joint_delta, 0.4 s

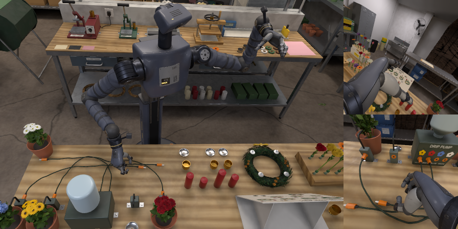R joints -38 33 19 131 30 -59 64, 352 -342 54, 21 47 -86, 74 -65 -18, 16, tips 18 25 107, 18 69 108, 6 43 74, -10 40 66, -22 39 59. L joints 29 66 45 118 94 -88 72, 386 381 606, 48 -78 -40, -88 -44 -20, 96, tips 15 12 123, 21 -106 124, 4 -106 125, -13 -107 122, -28 -104 102. Torso joints 796. Base. Camera 993 -514 1114, -60 38 -71, 48 88 7

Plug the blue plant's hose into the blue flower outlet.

R471540478499553568420499t499500500m500500501r500500500l500500500 B500500500
